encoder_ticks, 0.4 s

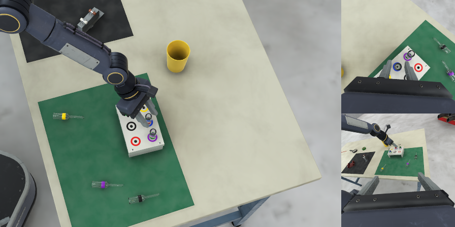R joints -8 -5 -2 127 47 35 101, 394 -79 289, 43 70 -56, 77 -61 -18, 110. L joints 10 42 -9 80 8 25 140, 650 329 93, 51 -12 -85, -22 -98 0, 36. Torso joints 520. Camera 806 -263 1597, -6 38 -92, 94 33 8
1960,1997,2028,3494,2583,2445,3192,110,2158,2531,1941,2955,2145,2337,3647,36,520

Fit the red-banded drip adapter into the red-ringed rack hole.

1960,1997,2028,3493,2583,2445,3192,110,2170,2547,1949,2959,2150,2318,3634,15,520
